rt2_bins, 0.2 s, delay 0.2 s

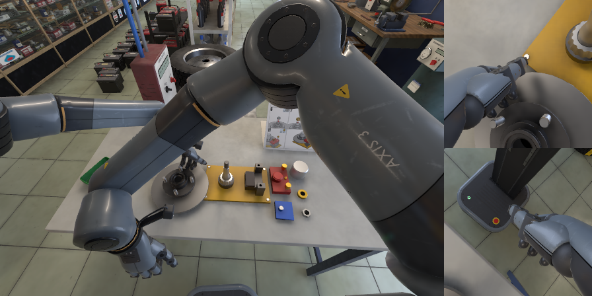R 273 161 973, 60 5 -80, -80 -4 -60, 0, tips 67 95 79, 27 81 105, 6 85 111, -16 79 106. L 503 115 918, -50 18 -84, -80 27 54, 0, tips 67 -95 79, 27 -81 104, 6 -85 111, -16 -79 106. Head -2 49. Camera 129 -3 1479, 66 -2 -75, -4 -100 0

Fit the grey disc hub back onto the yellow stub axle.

0 128 128 128 128 128 128 255 128 128 128 128 128 128 128 128 128 128 128 128 117 132 128 128 128 127 255 128 128 128 128 128 128 128 129 128 128 128 128 128 128
